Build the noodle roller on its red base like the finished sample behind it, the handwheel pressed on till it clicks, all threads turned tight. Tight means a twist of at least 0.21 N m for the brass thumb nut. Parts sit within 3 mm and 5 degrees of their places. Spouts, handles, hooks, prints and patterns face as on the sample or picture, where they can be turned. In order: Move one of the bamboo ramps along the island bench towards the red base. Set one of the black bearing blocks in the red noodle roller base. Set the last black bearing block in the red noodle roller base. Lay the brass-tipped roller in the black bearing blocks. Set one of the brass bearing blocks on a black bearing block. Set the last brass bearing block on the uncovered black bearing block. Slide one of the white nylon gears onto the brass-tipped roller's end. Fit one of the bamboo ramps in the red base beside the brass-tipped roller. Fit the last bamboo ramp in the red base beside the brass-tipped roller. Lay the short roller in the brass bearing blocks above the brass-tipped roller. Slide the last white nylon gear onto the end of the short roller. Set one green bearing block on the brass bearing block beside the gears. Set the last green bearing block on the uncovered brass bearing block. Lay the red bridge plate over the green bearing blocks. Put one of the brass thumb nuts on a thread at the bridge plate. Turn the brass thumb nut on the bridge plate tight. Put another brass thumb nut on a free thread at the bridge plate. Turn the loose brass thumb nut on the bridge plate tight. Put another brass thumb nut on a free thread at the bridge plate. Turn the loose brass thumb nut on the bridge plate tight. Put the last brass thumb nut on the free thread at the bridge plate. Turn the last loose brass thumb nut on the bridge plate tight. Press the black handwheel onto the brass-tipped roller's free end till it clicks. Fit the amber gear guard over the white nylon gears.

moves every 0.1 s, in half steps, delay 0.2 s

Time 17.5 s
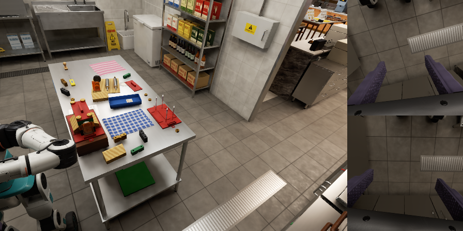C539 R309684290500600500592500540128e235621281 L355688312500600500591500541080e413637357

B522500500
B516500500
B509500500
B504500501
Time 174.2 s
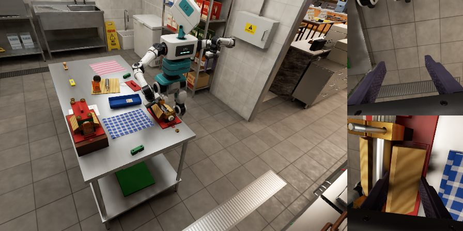C539 R493738547532591525420540455054e449674602 L602687649500600500585500553080e652638702

R502506496499498498500
R503504497497498500500
R502504499494500500500
R498504501493502498500
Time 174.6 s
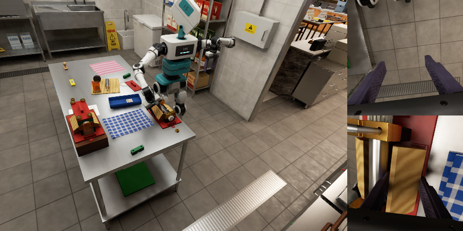C539 R493740547532591525421540454054e450675602 L602687649500600500585500553080e652638702

R498502501493500498500
R500502503493500504500
R500502503492500509500
R498502501492500509500
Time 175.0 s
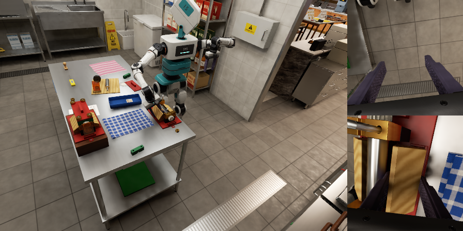C539 R493742547532593520421538452054e445675604 L601687649500600500585500553080e652638702

R500502500494500508500
hold
hold
hold
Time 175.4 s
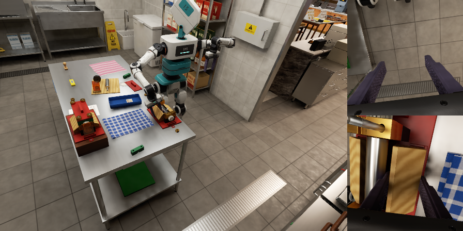C539 R493742547525596515418529450054e443675605 L602687650500600500585500553080e652638702

hold
hold
R500500500
R500500500498500501500
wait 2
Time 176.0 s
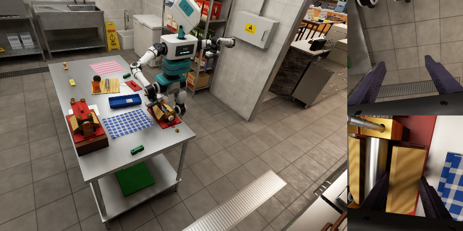C539 R493742547525596515418529450054e444675605 L602687650500600500585500553080e652638702

hold
R500502500500500500510
R500502500500500500504
R497494500
R495480497
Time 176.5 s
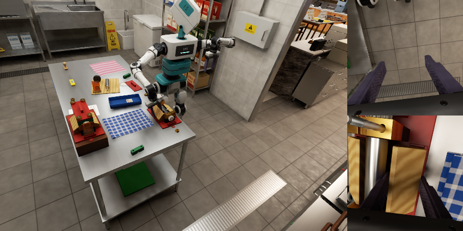C539 R493742547524596515418529450054e444675605 L602687650500600500585500553080e652638702

R493468495498500501500
R497468497495500504500
R499478498492502509500
R503484500492502515500
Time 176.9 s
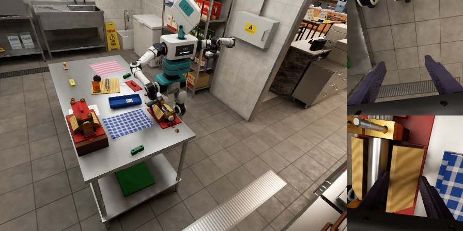C539 R492738546524596514418527450059e443673605 L602687650500600500585500553080e652638702

R505486503490500516500
R507488505490498516500
R505486503490500516500
R505486503492500515500
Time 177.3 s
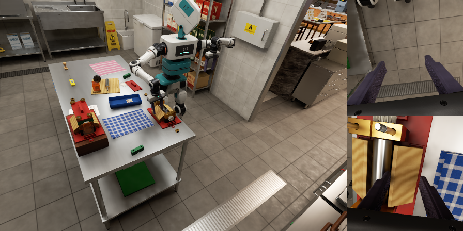C539 R493734547511599506415513449059e442671605 L602687650500600500585500553080e652638702

R503482503493500514500
R504474502494500511500
R504476502
R501488502498500501500
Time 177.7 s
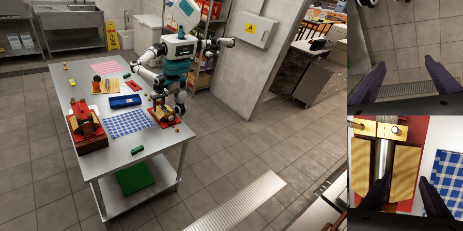C539 R494729547501600500414501449058e444670604 L602687649500600500585500553080e652638702

hold
hold
hold
R493478501500500500503
R480454507500502500500
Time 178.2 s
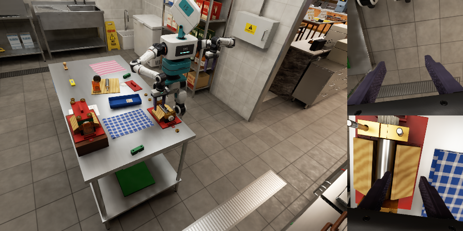C539 R494728548500600499414500449058e444669604 L602687650500600500585500553080e652638702

R452450518500506500500
R423458531501508502500
R408472538501508502500
R405484538502510499500
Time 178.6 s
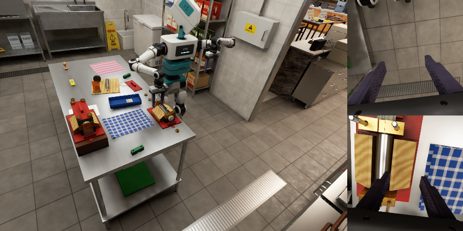C539 R486719550500600499413499451061e436665608 L602687650500600500585500553080e652638702

R404496536502510499500
R403504538501510502500
R403512538501510502500
R405518538502510499500
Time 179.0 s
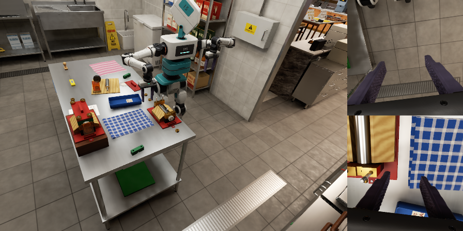C539 R465716559500600499409500457061e421659622 L602687650500600500585500553080e653638702

R405522538502510499500
R405524538500508500500e468472563
R407530537500508500500
R408534535500510500500
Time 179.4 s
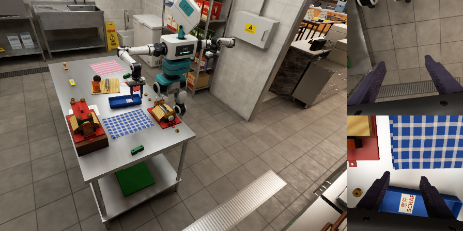C539 R443721567500600500407500464061e411652637 L602687650500600500585500553080e653638702

R408536535501510502500
R414536533501508502500
R429532528501508502500
R446524521
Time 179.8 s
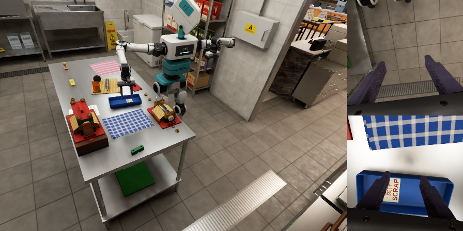C539 R423728575500600500404500471061e408647648 L602687650500600500585500553080e653638702

R471512509498502501500
R491504502
hold
hold
